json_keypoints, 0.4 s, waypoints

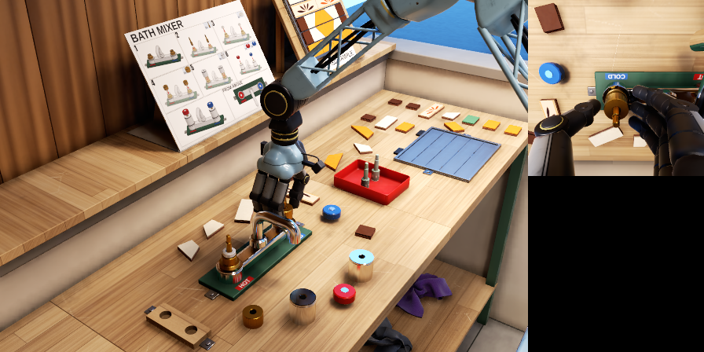R 756 -162 86, 1 0 -100, 7 100 0, 50, tips 0 -38 176, 30 35 178, 0 36 178, -30 35 178. Camera 111 793 820, 52 -70 -49, -81 -59 -2
{"arm": {"points": [755.6, -161.9, 205.9, 753.8, -197.4, 86.0, 759.0, -127.2, 85.8], "thumb": [0.0, -38.2, 176.0], "index": [30.3, 35.2, 178.0], "middle": [0.0, 35.5, 178.4], "ring": [-30.3, 34.7, 177.5]}}

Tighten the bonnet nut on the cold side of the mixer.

{"arm": {"points": [755.7, -162.1, 205.7, 779.7, -188.6, 85.8, 733.4, -135.4, 85.5], "thumb": [0.0, -39.1, 175.9], "index": [30.3, 35.1, 178.0], "middle": [0.0, 35.3, 178.4], "ring": [-30.3, 34.2, 177.5]}}
